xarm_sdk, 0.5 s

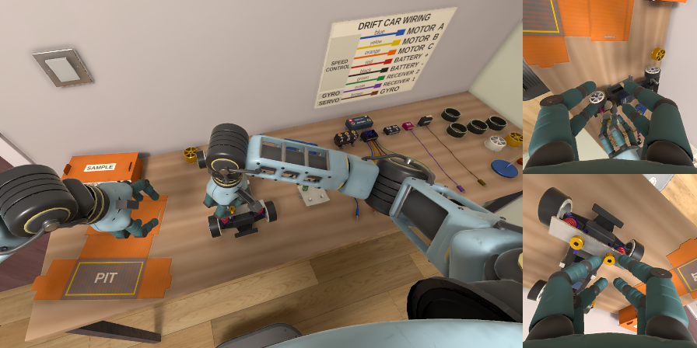R 438 -30 139, 14 9 -99, -53 85 0, 22, tips 18 -19 132, 19 19 132, -19 13 131, -19 -11 131. L 434 140 202, 37 -26 -89, 88 -22 43, 36, tips 19 26 131, 19 -26 131, -19 -26 132, -19 26 131. Base. Head -17 53. Camera 125 -21 655, 58 -18 -80, -29 -96 0
right.set_servo_cartesian([437.9, -29.7, 138.5, 180.0, 9.8, -148.2])
right.set_gripper_position(167)
right.move_thumb(18.3, -19.4, 131.5)
right.move_index(18.6, 18.7, 131.8)
right.move_middle(-18.6, 12.6, 130.9)
right.move_ring(-18.6, -10.8, 131.1)
left.set_servo_cartesian([434.4, 139.9, 201.9, 154.4, 8.7, 71.9])
left.set_gripper_position(275)
left.move_thumb(18.7, 26.2, 131.3)
left.move_index(18.6, -26.1, 131.1)
left.move_middle(-18.6, -26.4, 131.6)
left.move_ring(-18.6, 26.3, 130.9)
base.move(0.0, 0.0, 0.0)
head.move(-17.1, 52.7)

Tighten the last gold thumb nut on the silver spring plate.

right.set_servo_cartesian([419.7, -21.9, 140.1, 180.0, 10.1, -75.3])
right.set_gripper_position(177)
right.move_thumb(18.3, -19.4, 130.5)
right.move_index(18.6, 19.5, 130.7)
right.move_middle(-18.6, 19.7, 130.9)
right.move_ring(-18.6, -19.8, 131.2)
left.set_servo_cartesian([434.6, 140.0, 201.8, 154.4, 8.7, 71.9])
left.set_gripper_position(277)
left.move_thumb(18.7, 25.6, 131.3)
left.move_index(18.6, -25.8, 131.0)
left.move_middle(-18.6, -25.9, 131.5)
left.move_ring(-18.6, 26.5, 130.8)
